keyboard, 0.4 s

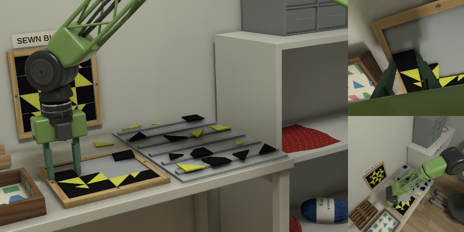R -268 425 1093, 0 100 0, 89 1 45, 49. Base. Camera 442, -1 27 96, 100 5 0

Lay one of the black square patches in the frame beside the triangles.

> d1 s2 x4
